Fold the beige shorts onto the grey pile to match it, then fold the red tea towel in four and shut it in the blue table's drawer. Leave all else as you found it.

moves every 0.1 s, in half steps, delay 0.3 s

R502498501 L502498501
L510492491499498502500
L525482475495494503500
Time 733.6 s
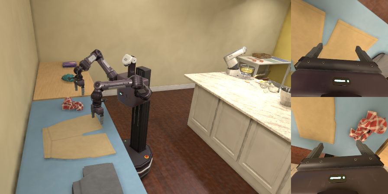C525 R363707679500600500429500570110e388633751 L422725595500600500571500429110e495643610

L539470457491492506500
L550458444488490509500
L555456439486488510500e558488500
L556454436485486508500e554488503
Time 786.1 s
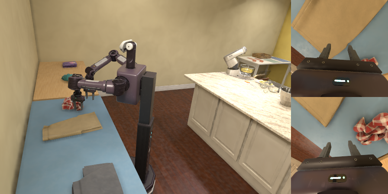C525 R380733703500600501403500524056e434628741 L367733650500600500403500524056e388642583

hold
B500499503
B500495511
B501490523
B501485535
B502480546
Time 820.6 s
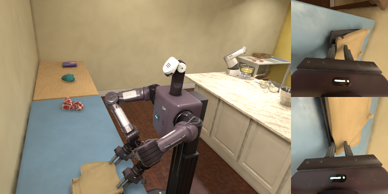C525 R463753507435571473434430473028e456660562 L482753462435571473434430474028e518649420

R517480508e524420391 L518482508e521526484
R517480508e532434414 L520482507e525534485
R519480512e535446427 L519480512500500500500e533544485
R515484511e529462450 L515482511e530542488
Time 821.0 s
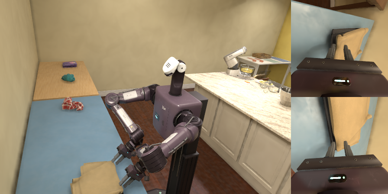C525 R468749509436572472434430473028e458656551 L485749464435571473434430474028e523655416

R510488508e516472475 L508484508500500500500e521532495
R503478503503500495500e497462511 L502476508503500495500e531532492
R496464501506500490500e480446542 L495464505504500491500e534530487
R496464501504500491500 L494464508506500490500e480466503
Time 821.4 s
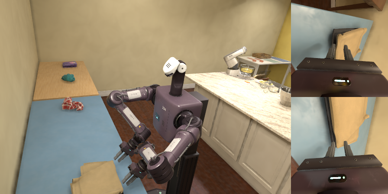C525 R471745510435571473434430473028e465644535 L489746464435572474434430473028e530664412

R498470500502500491500 L497468503502500491500e434406517
R497472503502500491500 L497470495498500492500e454414514
R498472500502500493500 L499472496500498494500e484444502
R500472498504500493500 L500472500504498493500e500454494
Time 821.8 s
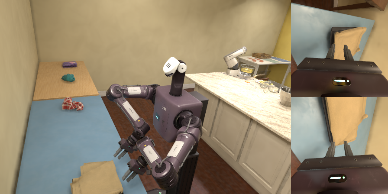C525 R471739510439575475431434471028e463634540 L489740465440576477430435471028e533665411

R490462494505500488500 L490462494505500486500e511436485
R477452491508502482500 L477450489506500482500e521420484
R464448486509500477500 L464448488509500477500e530414486
R456450482508500475500 L455452486510500475500e526420496
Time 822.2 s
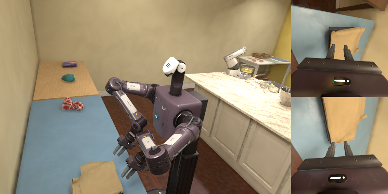C525 R470733510444579477427439470028e461627549 L488733464444580477426439470028e527650412

R452454481510500475500 L451452484510500475500e520442499
R452454481511500477500 L452454481511500477500e513466501
R453454479511500477500 L454456481511500477500e501476506
R454454481511500477500 L456456480510500475500e490464519
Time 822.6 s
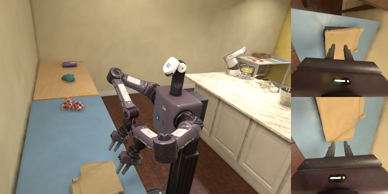C525 R462722507457589483418454467028e460617569 L480723461458589482418454467028e532632410

R464462486507500480500 L463462485509500479500e487464522
R475474492503500487500 L475472492507500486500e488472519
R489486497502500493500 L489484497e491484515
R498494500
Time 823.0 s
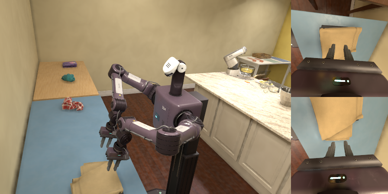C525 R451712502475596490411473463028e461614575 L469713456476596489411473464028e533624412

hold
hold
hold
R502500501
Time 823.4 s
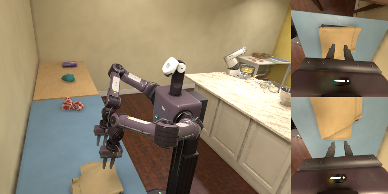C525 R447708501482598492409480463028e461613575 L465709455482598493409480463028e532619415

R502500501 L500500502
R502500501
L502500500
R502500501 L502500500
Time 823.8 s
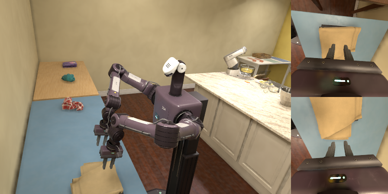C525 R447708500481598492409480463028e461613575 L465709455482598492409480463028e532620415

hold
hold
B500499500
B500497500
B500493500
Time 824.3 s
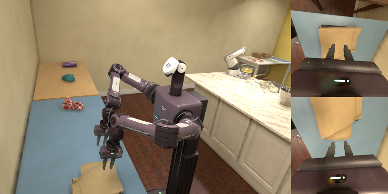C525 R447709500481598492409480463028e461613575 L465709455482598492409480463028e532620415

B501489500
B501485500
B501480500
B501476500
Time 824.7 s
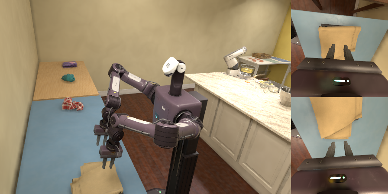C525 R447709502481598493409480463028e461613576 L464709456482598493409480463028e531620416

B502473500
B502469499
B502465499
B502462500
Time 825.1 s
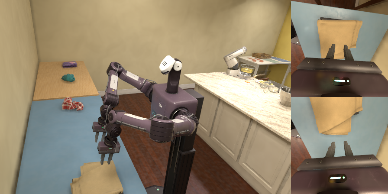C525 R442709511481598493409480463028e457613584 L460709465482598492409480463028e527620424

B502459500
B503455500
B503452500
B503449500
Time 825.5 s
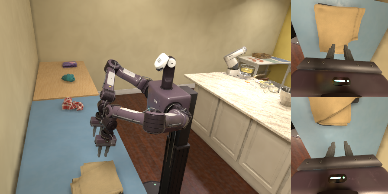C525 R435709525481598493409480463028e450613598 L453709479482598493409480463028e520620437

B503447499
B503444499
B503442500
B504440500
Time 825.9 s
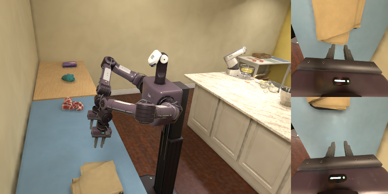C525 R425709545481598493409480463028e441613617 L443709499482598493409480463028e511620456

B504438500
B504436500
B504435500
B504433499
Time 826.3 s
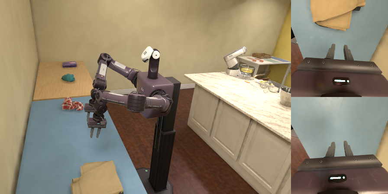C525 R414709569481598493409480463028e429613640 L431709523482598492409480464028e499620480

B503433499
B504432500
B504432500
B504431500
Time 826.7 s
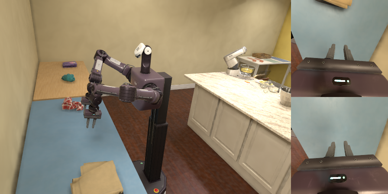C525 R400709596481598493409480463028e416613667 L418709550482598493409480464028e486620506

B504431499
B504432499
B504433500
B504433500
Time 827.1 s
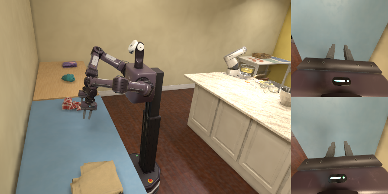C525 R387709624481598493409480463028e403613694 L404709578482598492409480464028e472620534

B504435500
B503436500
B503438500
B504440499
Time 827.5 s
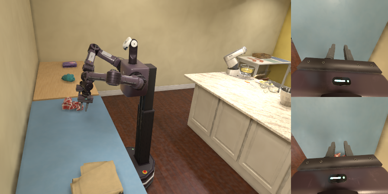C525 R373709651481598493409480463028e389613722 L391709605482598492409480464028e459620561

B504442499
B503443500
B503446500
B503449500
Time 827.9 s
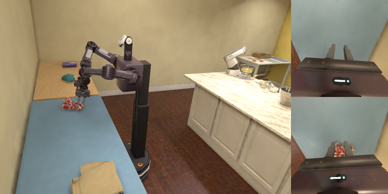C525 R361709676481598492409480464028e377613747 L378709631482598492409480464028e446620587

B503453500
B502455500
B502458499
B502462500
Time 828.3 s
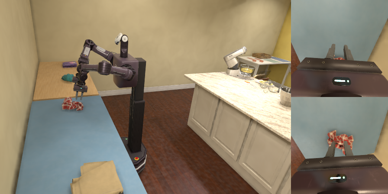C525 R350709698481598492409480464028e366613769 L368709652482598492409480464028e435620609

B502466500
B502469500
B502473500
B502477500
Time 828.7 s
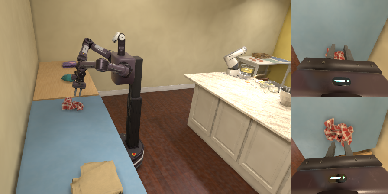C525 R343709714481598492409480464028e358613787 L360709669482598492409480464028e427620626

B501480500
B501484500
B500489500
B500494500
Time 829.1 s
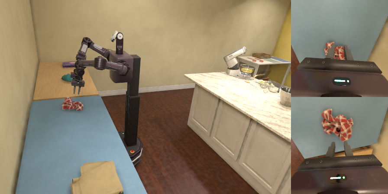C525 R337709725481598492409480464028e353613798 L355709679482598492409480464028e421620637

B500497500
hold
hold
hold
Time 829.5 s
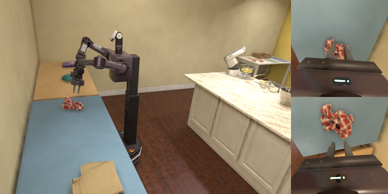C525 R336709729481598492409480464028e350613803 L353709683482598492409480464028e419620642

hold
R500498510498500499540 L493506506496508501512
R501498518494500500540 L482514509494518500500
R501498527491500498540 L472518511491528498500
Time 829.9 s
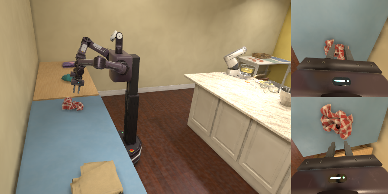C525 R336709728481598493409480464028e350613803 L353709683482598493409480464028e419620642

R500496531491500498540 L467522515489534499500
R498496532489500499531 L465524517490534500500
R500496531489500497500 L465526515490534500500
R501498531491500496500 L464524513490534500500
